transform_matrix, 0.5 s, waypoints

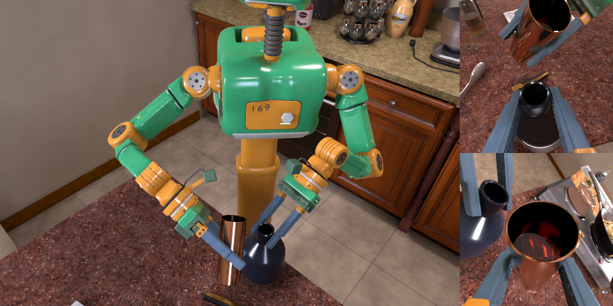R 455 -100 1079, 47 72 -52, 79 -9 60, 48. L 392 -43 1061, 47 -65 -60, -81 -58 -1, 37. Camera 846 -128 1695, -75 2 -66, 3 100 0
right matrix: -0.387 0.795 0.468 0.455 0.691 -0.086 0.718 -0.100 0.611 0.601 -0.516 1.079; gripper: 0.048
left matrix: 0.346 -0.815 0.465 0.392 -0.496 -0.580 -0.647 -0.043 0.797 -0.007 -0.604 1.061; gripper: 0.037

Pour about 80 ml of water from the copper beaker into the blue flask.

right matrix: -0.562 0.656 0.504 0.468 0.704 0.059 0.708 -0.046 0.435 0.753 -0.495 1.085; gripper: 0.038
left matrix: 0.350 -0.815 0.462 0.393 -0.499 -0.579 -0.645 -0.043 0.793 -0.005 -0.609 1.060; gripper: 0.027
